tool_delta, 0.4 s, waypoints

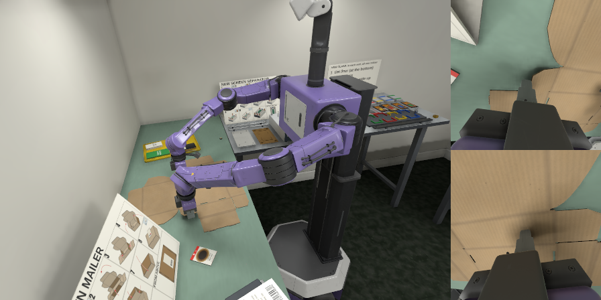R -257 740 964, 4 99 -13, -27 13 95, 0. L -191 718 718, -5 99 16, -27 -17 95, 0. Base. Camera 1555, -4 51 86, 100 7 0

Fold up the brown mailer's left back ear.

R500498505501499500500 L500547482479499500500 B500500500
